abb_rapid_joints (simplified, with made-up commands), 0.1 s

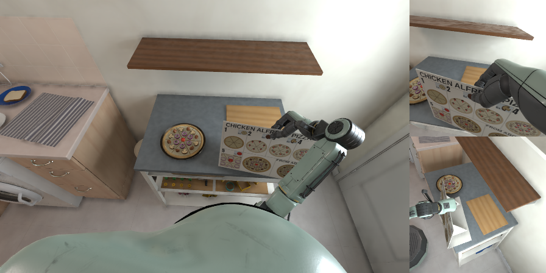R joints 22 26 108 44 -107 -1, 623 -25 317, -11 48 -87, 97 22 0, 0, tips 19 44 148, 27 61 150, 5 60 148, -16 59 146. Torso joints 791. Base. Head 26 54. Camera 97 32 902, 53 26 -81, 44 -90 0
MoveAbsJ [21.7,26.3,107.6,44.3,-106.8,-0.6], v10, fine, tool0;
g_MoveTo 0.0;
Set_thumb [19.4,43.9,148.5];
Set_index [27.2,61.5,150.4];
Set_middle [5.5,60.4,147.9];
Set_ring [-16.2,58.5,145.6];
Set_torso [790.6];
Set_base [0.0,0.0,0.0];
Set_head [26.1,53.7];

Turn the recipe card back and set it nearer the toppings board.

MoveAbsJ [20.6,27.8,104.3,46.1,-107.6,-4.3], v150, fine, tool0;
Set_thumb [21.3,61.8,142.5];
Set_index [26.4,50.5,146.2];
Set_middle [5.8,56.4,145.9];
Set_ring [-15.7,56.4,144.5];
